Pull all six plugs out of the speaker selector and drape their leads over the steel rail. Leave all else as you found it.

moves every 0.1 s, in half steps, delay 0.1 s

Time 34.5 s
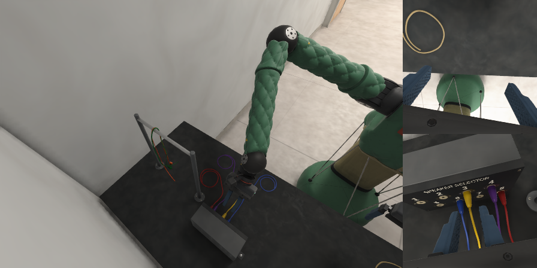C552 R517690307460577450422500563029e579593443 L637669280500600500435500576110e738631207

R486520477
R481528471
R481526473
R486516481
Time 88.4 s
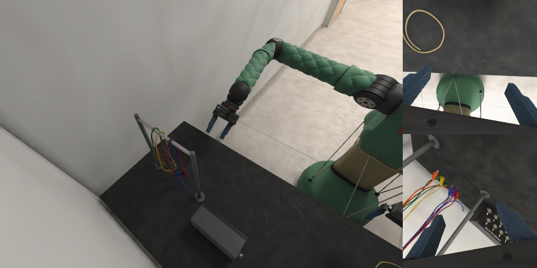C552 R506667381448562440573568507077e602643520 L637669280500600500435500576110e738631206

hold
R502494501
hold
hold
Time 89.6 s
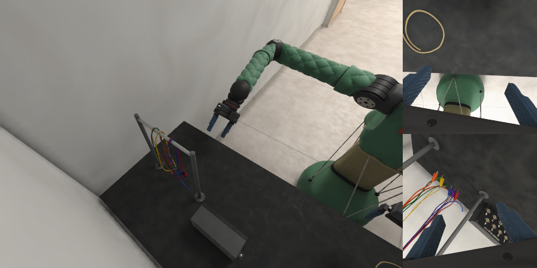C552 R507667382449562441573568508077e603645521 L637669280500600500435500576110e738631207

done
